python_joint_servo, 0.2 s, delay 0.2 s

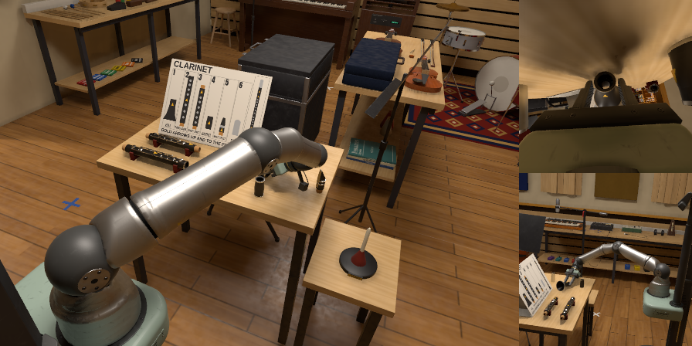R joints 30 71 21 56 35 66 72, 726 -72 765, 20 76 -61, -94 32 9, 46. Torso joints 432. Base. Camera -228 -403 1467, 77 28 -58, 38 -92 6
arm.servo_j([0.526, 1.245, 0.368, 0.970, 0.610, 1.160, 1.252])
arm.gripper.move(0.046)
torso.move(0.432)
base.move(0.000, 0.000, 0.000)

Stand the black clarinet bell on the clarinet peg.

arm.servo_j([0.519, 1.255, 0.366, 0.959, 0.610, 1.165, 1.262])
arm.gripper.move(0.024)
